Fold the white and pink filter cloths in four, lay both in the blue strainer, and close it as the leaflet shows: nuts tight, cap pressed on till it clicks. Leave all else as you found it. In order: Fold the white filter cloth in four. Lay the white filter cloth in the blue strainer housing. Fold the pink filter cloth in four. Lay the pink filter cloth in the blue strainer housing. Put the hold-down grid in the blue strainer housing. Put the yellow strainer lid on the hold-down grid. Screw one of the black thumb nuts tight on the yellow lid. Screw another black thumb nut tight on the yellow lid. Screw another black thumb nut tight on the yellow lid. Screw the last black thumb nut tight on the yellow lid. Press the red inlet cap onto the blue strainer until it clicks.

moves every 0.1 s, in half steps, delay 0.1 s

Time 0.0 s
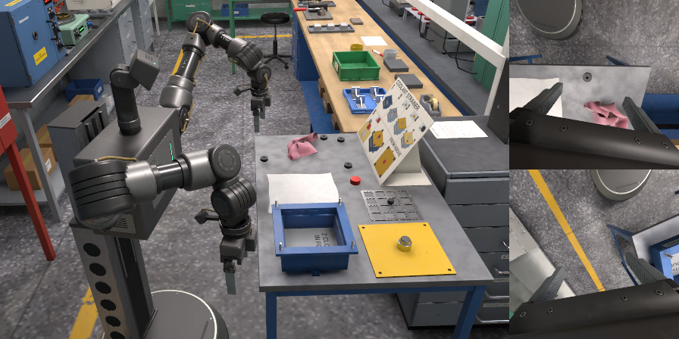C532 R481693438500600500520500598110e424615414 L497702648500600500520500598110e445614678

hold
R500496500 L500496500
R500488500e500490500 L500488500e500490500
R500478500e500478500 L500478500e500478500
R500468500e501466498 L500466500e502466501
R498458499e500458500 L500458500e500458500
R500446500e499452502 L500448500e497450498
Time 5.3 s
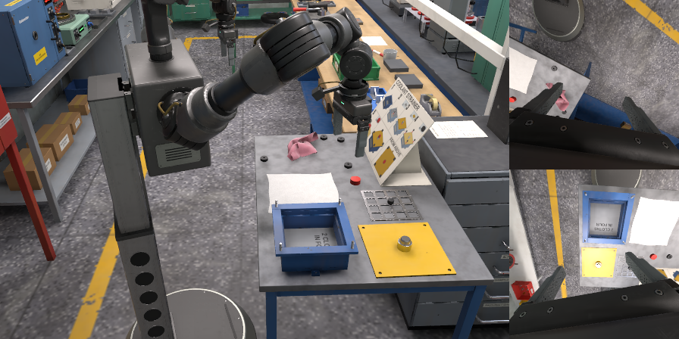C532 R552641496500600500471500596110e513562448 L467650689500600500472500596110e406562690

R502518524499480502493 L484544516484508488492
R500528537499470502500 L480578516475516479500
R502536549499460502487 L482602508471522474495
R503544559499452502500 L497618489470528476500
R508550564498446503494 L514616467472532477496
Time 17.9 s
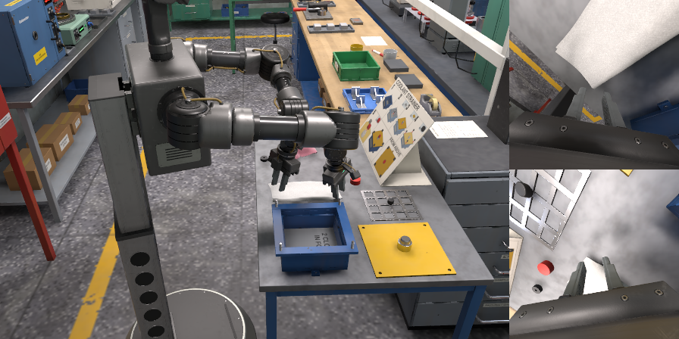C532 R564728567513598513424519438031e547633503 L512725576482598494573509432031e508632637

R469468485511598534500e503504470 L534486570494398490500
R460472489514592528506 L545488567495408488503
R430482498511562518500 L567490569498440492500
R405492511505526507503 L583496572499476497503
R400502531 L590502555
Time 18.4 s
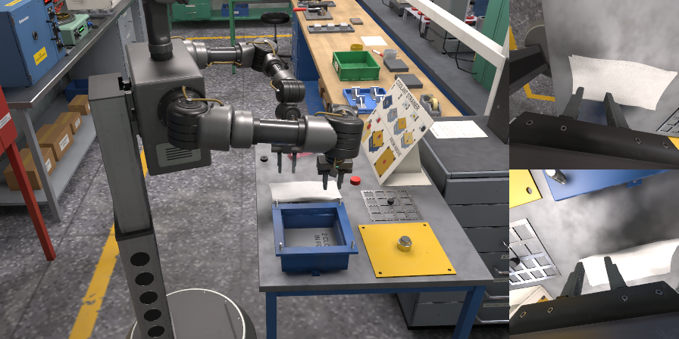C532 R552722565501599517400501503040e547636496 L525721594500598483600500497041e500633658

R415510544 L583510533
R447516546 L554516498
R480516539 L523518476
R496510523 L503512474
R498504508502500501503
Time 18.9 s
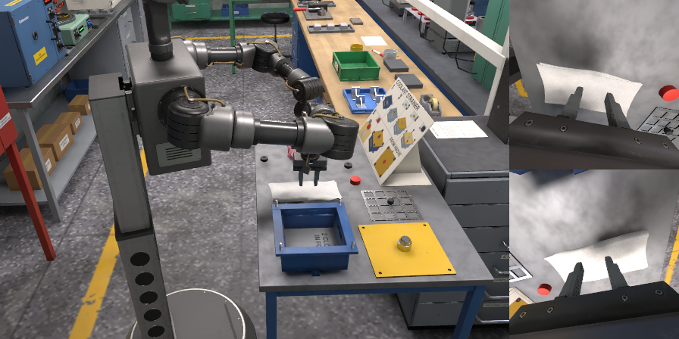C532 R538724575501599517400500503040e545640506 L539725597499598482600500497041e503635652

hold
R500500500500500500500 L498500499
hold
hold
hold
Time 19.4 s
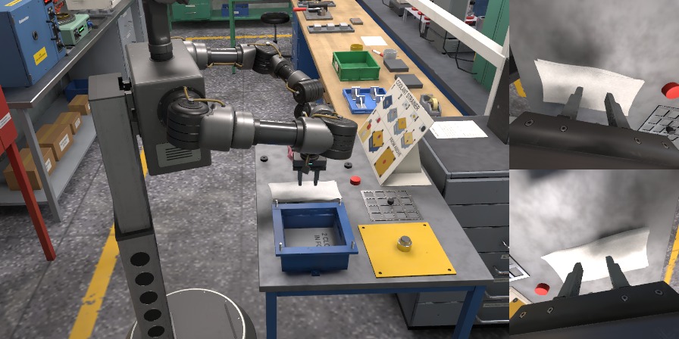C532 R538725575501598517400500503043e545640505 L539725596500598483600500497041e503635652

R497524496500496500500e498508499 L496524507500496500500e498508503
R498546492500492500500 L491546516500492500500
R497562489500490500500 L489562519500490500500
R500560491500492500500 L490560517500490500500
R497552494 L491552511
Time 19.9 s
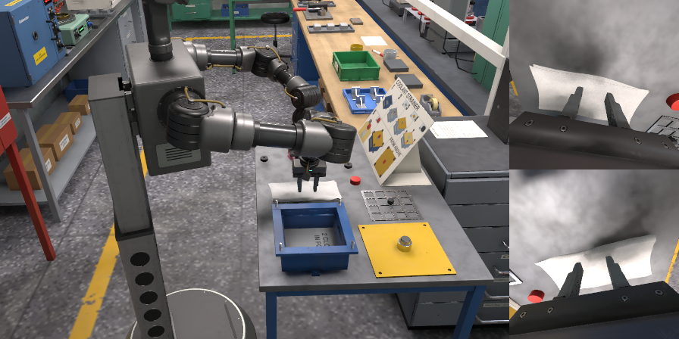C532 R537734574499599517400500498043e544646505 L537734599500598483600500502041e501641654

R499536497500498500490 L495536504500498500492
R499518497 L500518500
R498506499501498498490 L500506500500498500483
R498502499500498500490
R500502500500500500490 L500502500500500500490
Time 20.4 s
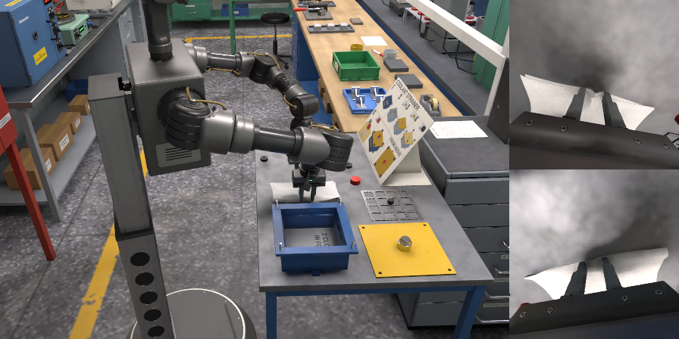C532 R537740573500598517400500496024e543649505 L536740600501598483600500505024e501644653

R502502501500500500490
R500502500500500500491 L500502500500500500493
hold
R500502500500502500497 L499502502500502500500
R500500500 L499500502
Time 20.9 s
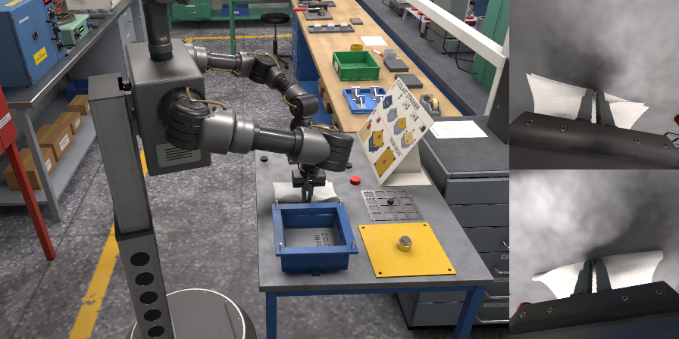C532 R537740573499598517400500496004e543649505 L537740600501598482600500505009e500644653

R500498500500500500505
L500500500502500501496
hold
R500500500500500500497 L498500499500500500504
hold
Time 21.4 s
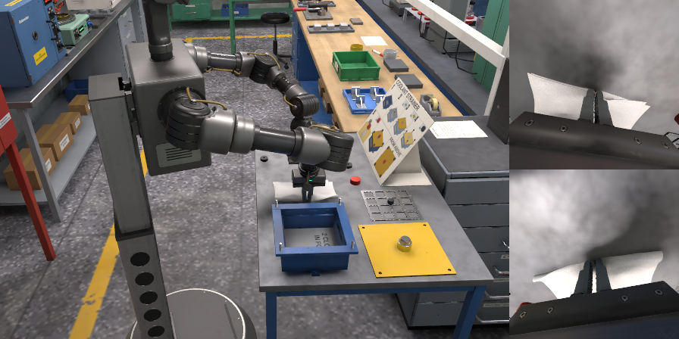C532 R537740573499598517400500496008e543649505 L537740600500599483600500504004e501644653

hold
R500498500500500500505
R500500500500500500495 L500500500500500500494
hold
hold
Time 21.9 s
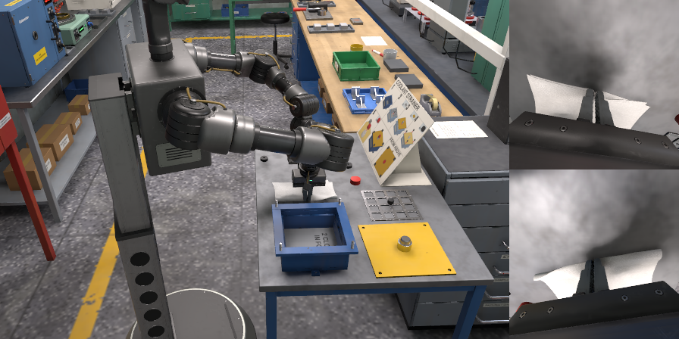C532 R537740573499599517400500496008e543649505 L536740600501598483600500504006e501644654

hold
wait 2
R500498500
L500498500
R500496500 L500494500
R500484500 L500484500
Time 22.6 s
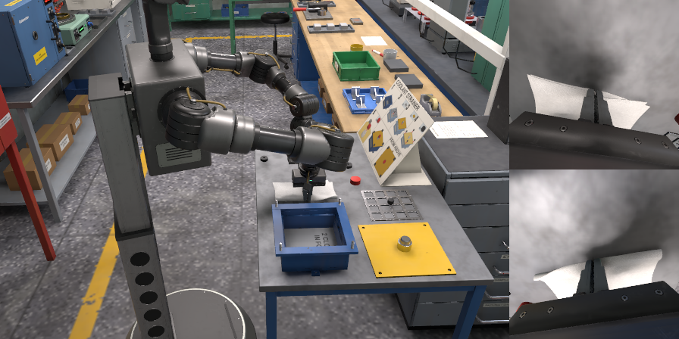C532 R537740573499599517400500496003e543649505 L536739600501598483600500504004e501644654

R500468500 L500470500
R500470500 L500470500
R498484499 L500482500
R498496499
L500500500
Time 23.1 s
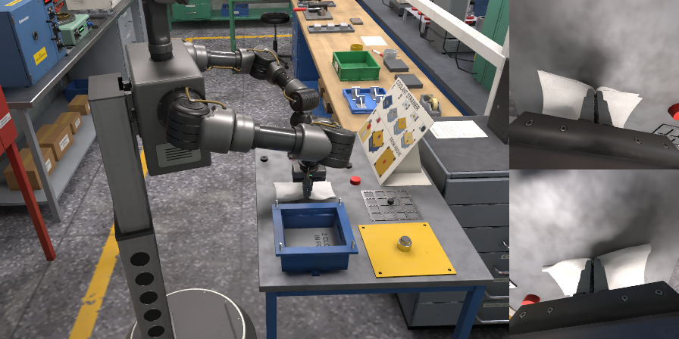C532 R537735573500598517400500496003e544646504 L536734600501598483600500504004e501641655

hold
R500496500 L498496499
R502478501500496500500 L496478500500496500500
R504454500500492500500 L496454500500492500500
R510426499500486500500 L497426498500486500500
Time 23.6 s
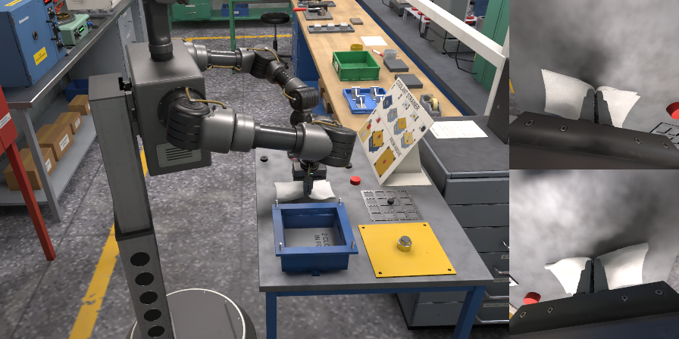C532 R538730573499598517400500494003e545643504 L536730600501598483600500506004e501639656

R515408497500482500500 L500408496500482500500
R531398494500480500500 L512398491500480500500
R547400490500478500500e510404490 L527400485500478500500e513428489
R566408484499478502500e508398491 L547408478502478501500e520414465
R582416480499478502500e502412488 L561416472502478501500e523422451
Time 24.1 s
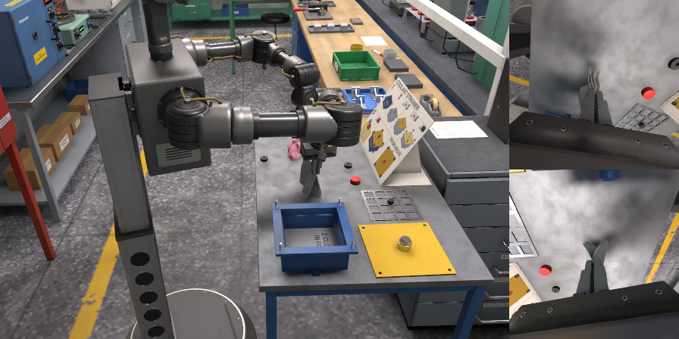C532 R547706571496598517403500476003e548622501 L541706597505598483597500524004e503622655

R589426477500480500500e499436490 L569426470499480502500e521438438
R593430474500480500500e497438498 L574430470500480500500e517440436
R586438477500482500500e492434509 L570438473501482498500e516446431
R576444483501484498500e490442517 L560444474501482498500e513460436
R558456487499488497500 L546456480500486500500e508476449
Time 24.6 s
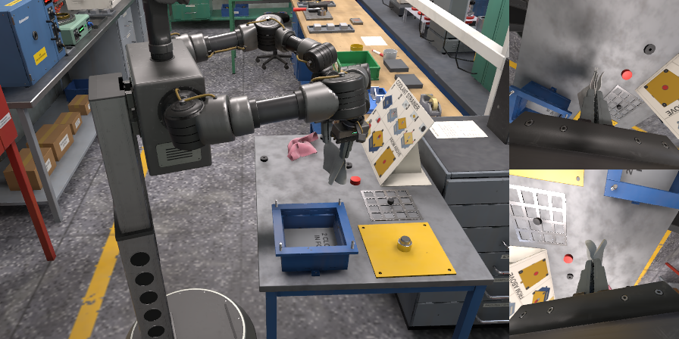C532 R569689565492598516408500461003e546606501 L558689590507599484592500540003e507608639

R537470491498492499500 L530470487500492500500e504484463
R519486495 L516486495
R505496498500498500500
R500500500 L500500500
hold
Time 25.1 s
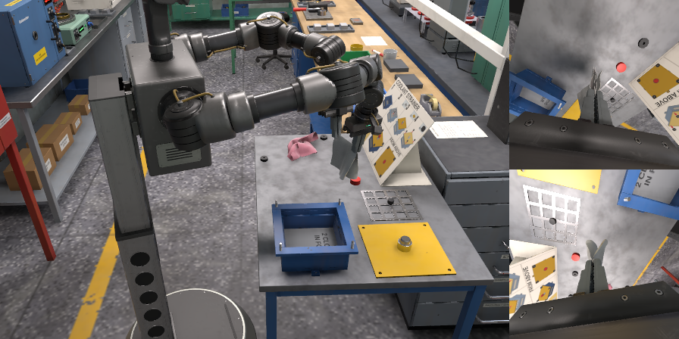C532 R574685564492598516410500457003e546603503 L562685588507599485590500543003e508606634

hold
L498500499500498500500
hold
B500500498
B502500489
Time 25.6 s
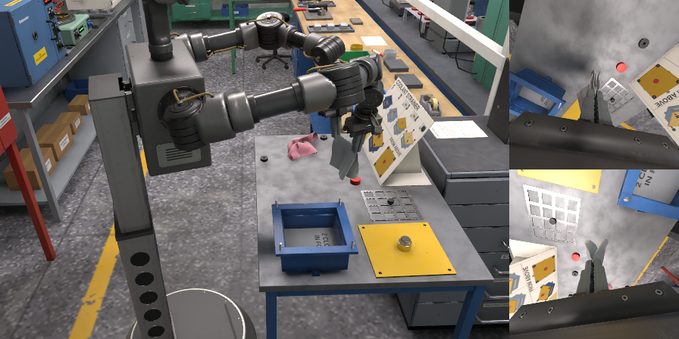C532 R574685564492598516410500457003e546604503 L562685588507599485590500544003e508606634

L500500500 B504500474
L502500497 B507500458
R502502492 B509500445
L502500492 B511499435
R501500494 L501500494500502500500 B511499430
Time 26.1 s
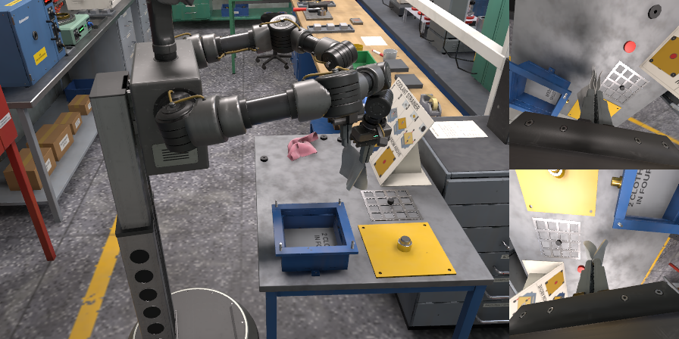C532 R578686539495599516404500472003e540604483 L571685565505599484596500528003e524606619

B511499429
B511499432
B510499438
B508499448
B505500462
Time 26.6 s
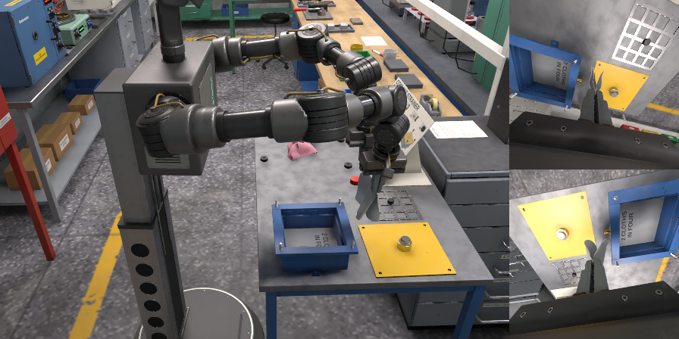C532 R577685502499598518400500495003e526603457 L575685529500599483600500504003e543606592

R500500504 L500500504 B503500478
R498498508
L500498509
hold
hold
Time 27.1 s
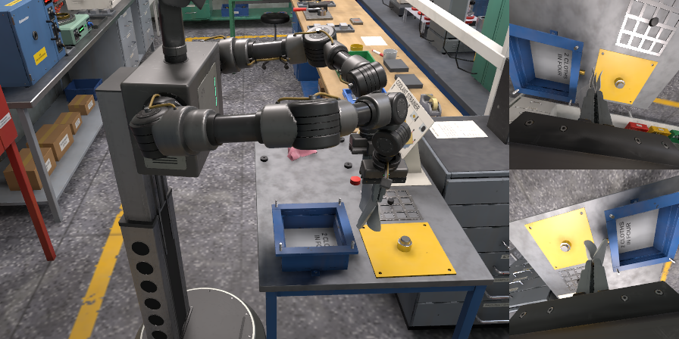C532 R575685497500599517400500499003e524604454 L575685525500598483600500501003e545606589

R501500498
hold
hold
hold
hold
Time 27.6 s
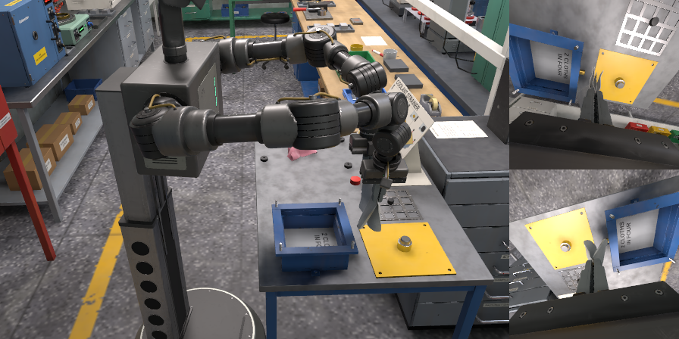C532 R575685497500598517400500499003e524604454 L575685524500599483600500501003e545606588

hold
hold
hold
hold
hold
R499524502 L498524499
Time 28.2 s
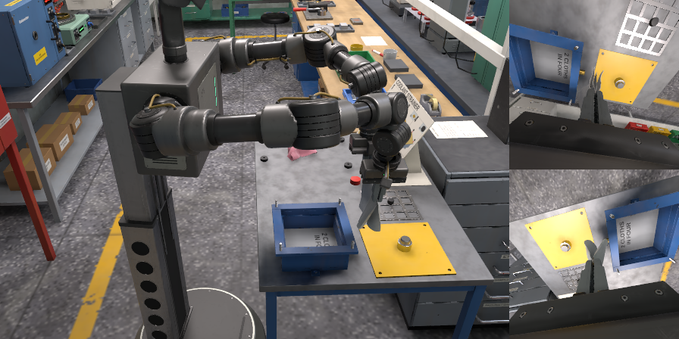C532 R575685497500598517400500499003e524604454 L575685524500599483600500501003e545606588

R497552501 L497554496
R493584501 L495584493
R484596500 L487596490
R452586500 L454584492
R419558501 L420558496
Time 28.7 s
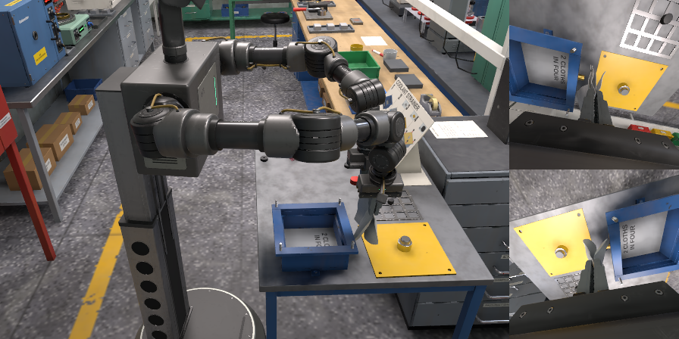C532 R573703497499599517400499499003e524616451 L573702523499599483600501501003e546619588

R393534499e471520429 L394536500e511524529
R387524501e471514438 L387526501
R394530500500500500500 L394530500
R406544500 L406544500
R418558500 L418558500
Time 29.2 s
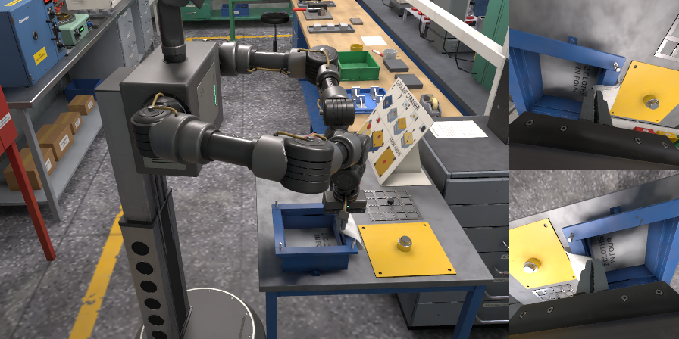C532 R547712497501599517400501499003e518622436 L547712522500598483600500501003e547626592

R425562499 L427562500
R432560499 L431560500
R438552500 L437554501
R445548499e490534490 L444548501
R452544500 L450544499
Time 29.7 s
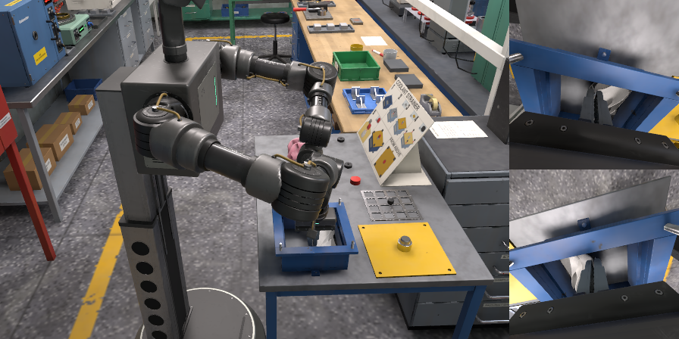C532 R530727497500599517400500499003e514633432 L530727522500598483600500501003e545639589

R459538500 L457538499
R463530500500500500511 L464528498500500500511e492520486
R478516499 L477516501
R488504500500500500520 L490504501500500500520
R496498500 L497498501
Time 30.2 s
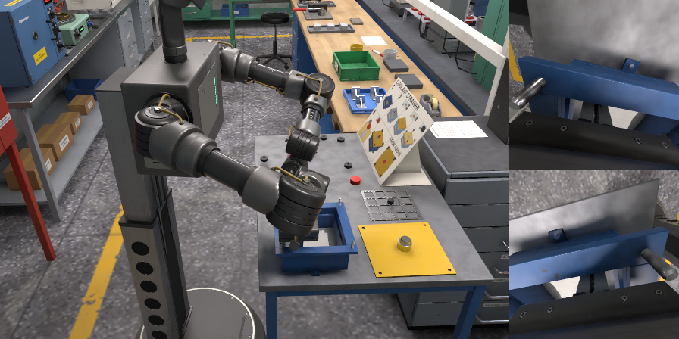C532 R521734497500599517400500499010e513639431 L521734522500599483600500501015e543644586

R497498501
hold
R500498500 L498498499
hold
hold
